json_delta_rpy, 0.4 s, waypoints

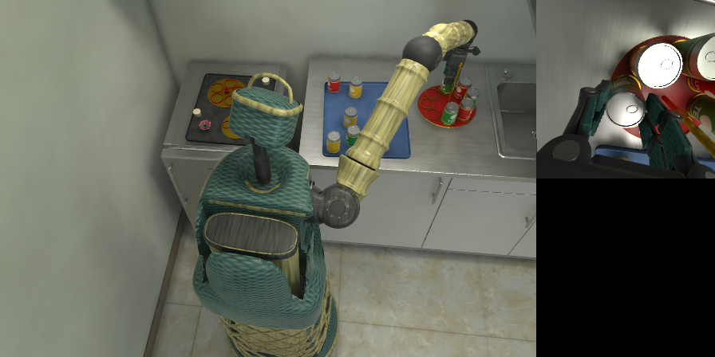R 869 -593 105, 0 0 -100, -100 0 0, 51. Base. Camera -691 -262 1602, 52 18 -83, 21 -98 -8

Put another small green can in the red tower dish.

{"arm": {"position": {"x": 0.0, "y": 0.0, "z": -4.0}, "grip": 0.59}, "base": {"forward": -0.1, "left": 0.0, "turn_left": 0.0}}
